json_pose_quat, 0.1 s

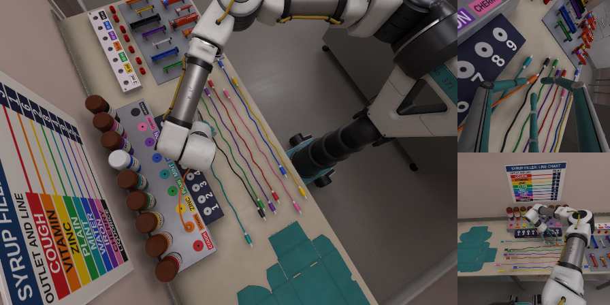R 527 -330 50, -24 -61 -76, -94 -6 34, 35, tips 0 -24 200, 21 12 199, -21 12 200. Base. Camera 624 -16 784, -18 -20 -96, -88 48 7
{"arm": {"position": [0.527, -0.330, 0.050], "rotation": [0.328, 0.720, -0.601, 0.111], "gripper": 0.035, "thumb": [0.000, -0.024, 0.200], "index": [0.021, 0.012, 0.199], "middle": [-0.021, 0.012, 0.200]}, "base": [0.000, 0.000, 0.000]}

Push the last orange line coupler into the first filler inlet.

{"arm": {"position": [0.527, -0.331, 0.048], "rotation": [0.330, 0.713, -0.608, 0.114], "middle": [-0.020, 0.012, 0.200]}}
